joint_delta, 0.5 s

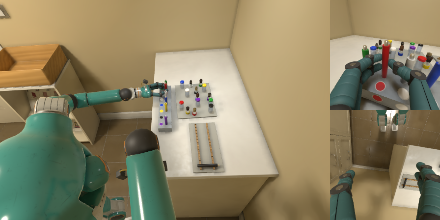R joints 117 58 -71 122 115 -91 1, 336 -79 1079, 0 0 -100, 0 100 0, 126, tips 0 -75 146, 12 74 147, -12 74 147. L joints -9 51 12 98 28 1 116, 485 554 877, 99 6 -12, 6 -100 2, 9, tips 0 14 145, 12 -12 146, -12 -13 146. Torso joints 460. Base. Camera 367 -309 1670, 8 66 -75, 98 -20 -7

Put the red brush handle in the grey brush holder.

L510488483476495520491491t500490496i500508497m500507497 B500500500
